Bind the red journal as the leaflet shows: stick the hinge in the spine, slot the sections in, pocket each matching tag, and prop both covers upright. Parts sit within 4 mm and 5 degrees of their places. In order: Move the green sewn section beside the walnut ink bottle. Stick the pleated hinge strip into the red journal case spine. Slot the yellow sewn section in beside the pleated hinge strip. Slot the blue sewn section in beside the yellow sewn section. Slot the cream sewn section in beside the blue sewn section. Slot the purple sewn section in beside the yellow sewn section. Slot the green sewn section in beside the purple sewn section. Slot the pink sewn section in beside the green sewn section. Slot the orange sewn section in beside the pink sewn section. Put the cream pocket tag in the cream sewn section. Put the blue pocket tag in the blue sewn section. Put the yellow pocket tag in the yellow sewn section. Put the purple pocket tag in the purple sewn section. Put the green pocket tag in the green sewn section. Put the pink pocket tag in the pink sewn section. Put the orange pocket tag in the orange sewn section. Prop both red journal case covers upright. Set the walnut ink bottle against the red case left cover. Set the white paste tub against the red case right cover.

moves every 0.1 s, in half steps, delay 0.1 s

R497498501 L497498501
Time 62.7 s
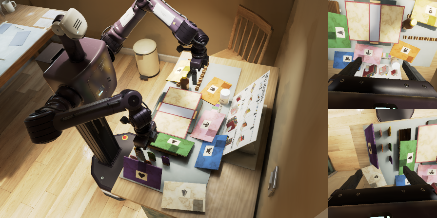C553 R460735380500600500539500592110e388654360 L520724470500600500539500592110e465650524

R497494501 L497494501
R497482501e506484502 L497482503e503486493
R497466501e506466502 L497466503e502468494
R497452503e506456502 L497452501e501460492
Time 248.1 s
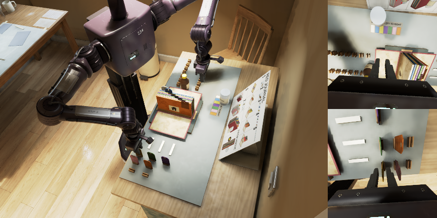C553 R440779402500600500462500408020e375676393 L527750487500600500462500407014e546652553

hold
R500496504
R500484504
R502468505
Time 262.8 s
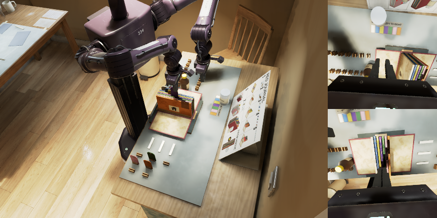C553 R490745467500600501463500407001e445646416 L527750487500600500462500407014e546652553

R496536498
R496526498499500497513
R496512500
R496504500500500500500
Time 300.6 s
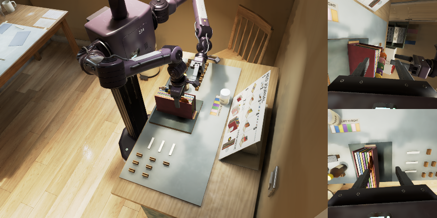C553 R496744450501600501467501406070e440648408 L516745477470541414487409461070e525681605

B494513564
B494513565
L496500498 B494512562
R495500496500500500500 B495511555
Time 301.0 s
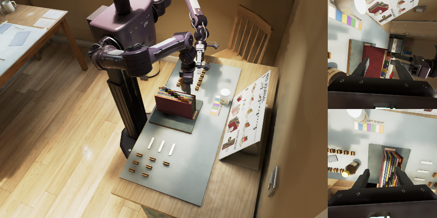C553 R510744472500600500486500401070e462648419 L523745502487540409494408460070e508681629

B496508544
B497505529
B499502513
hold
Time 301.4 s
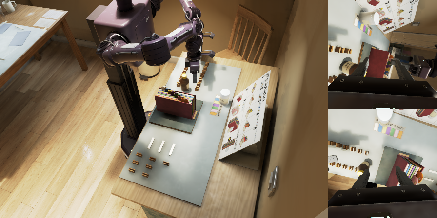C553 R516744488500600500500500400070e477648430 L525745520500540408500408460070e493681643

R498500495
hold
hold
hold
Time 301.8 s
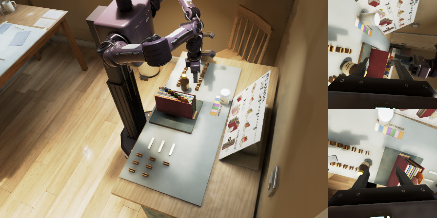C553 R516744487500600500500500400070e477648430 L526745519500541409500409459070e493681643

hold
hold
hold
R507496483 L493500497504512500481
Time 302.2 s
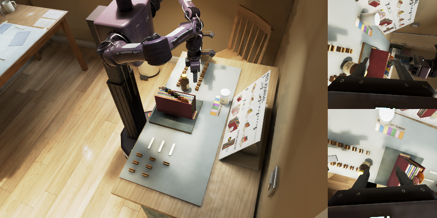C553 R516744488500600500500500400070e477648430 L526745520500540409500409460070e493681644

R519494467 L484504497510526498500
R537490440 L474508495517546496500
R554486416 L467512495525564493500
R562484402 L466514494529574489500
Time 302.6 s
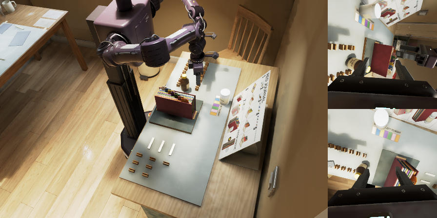C553 R521743481500600500500500400070e475648427 L522746520483547413490412454066e499681641

R561486400 L465514496528580486500e614474408
R548488418500500500500 L466512498526582481500
R533488444 L469512502523580477500
R514492473 L470512504520580474500
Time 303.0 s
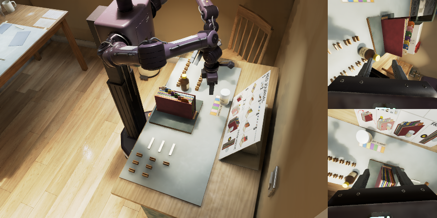C553 R535740461500600501500501400070e473648424 L516750519447566447453425454051e521676622

R501496494 L472512505515582471500
L475512502509582469500e542440368
L481512498505578469500e523440375
L484512497500578470500
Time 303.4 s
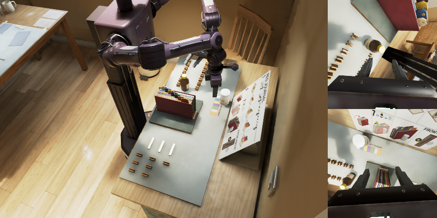C553 R537739457500600500500500400070e473648425 L510752520443582491419443488051e534665595

L485512495496580470500
L485512495491580470500
L485512494486578472500
L487510490481578474500
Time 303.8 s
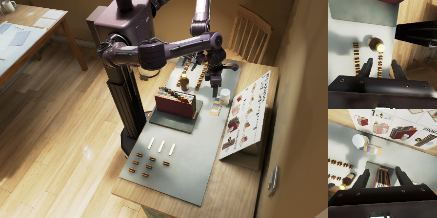C553 R537739457500600500500500400070e473648425 L508755519467593516417463542051e535655574

L486510487477578477500
L485510485475578483500e486474477
L485508485475576487500
L486506487477562492500
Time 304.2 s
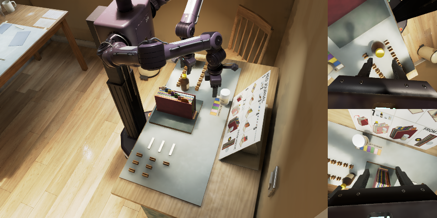C553 R537739457500600500500500400070e473648425 L505758516494599512453487587051e532648565

L487504490483544495500
L493500495490522498500
hold
L499500502500500500500
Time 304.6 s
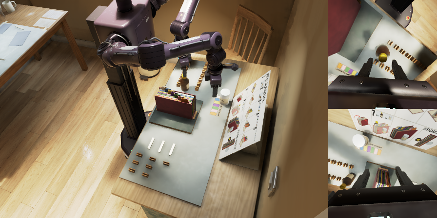C553 R537739457500600500500500400070e473648425 L503759513500600500487500599051e531647566

L497500501
L497500501
L499508502
L498520504
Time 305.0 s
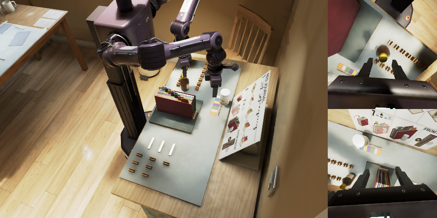C553 R537739457500600500500500400070e473648425 L503759513500600500487500599051e531647566

L498532504
L498538504
L498532504
L499522502500498500460
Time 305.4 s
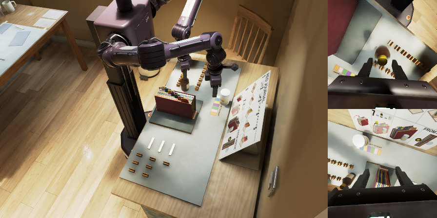C553 R537739457500600500500500400070e473648425 L503766514500600500487500599051e533651564

L497510501500498500460
L497502501500500500460
hold
L497498501500500500460
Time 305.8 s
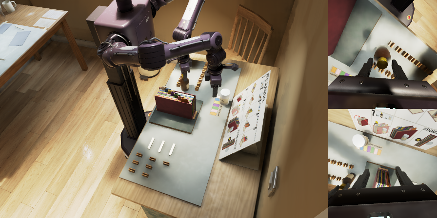C553 R537739457500600500500500400070e473648425 L503769514500600500486500599044e534653563

L497498501500500500470
L497496501
L498486499
L497472497500496500500
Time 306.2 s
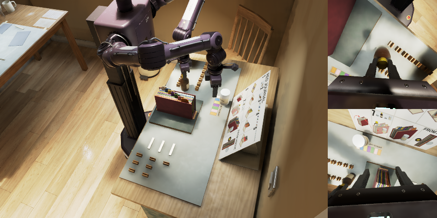C553 R537739457500600500500500400070e473648425 L503769514500600501486499599027e533653563

L493458480500476500500
L488454458501452498500
L481468437501432498500e491500455
L477488427498420499500e492518442
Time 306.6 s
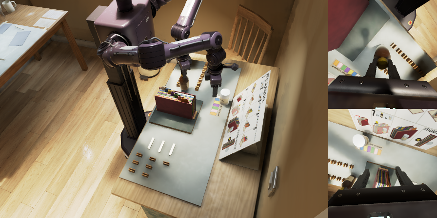C553 R537739457500600500500500400070e473648425 L502761509500600501467499594027e532650561

L477498422498414499500e492528438
L479500428500418500500e489530439
L481498444500434500500
L486498461498452499500
